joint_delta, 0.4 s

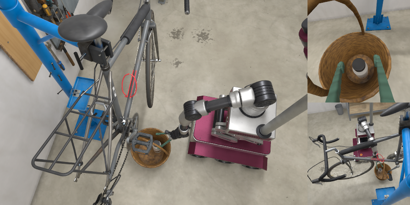R joints -18 107 7 75 1 -47 -6, 573 229 258, 66 25 -70, 32 -95 -4, 96. Torso joints 22. Camera 499 669 2229, 8 -36 -93, -98 -21 -1

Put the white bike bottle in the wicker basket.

R509424499674499404502501
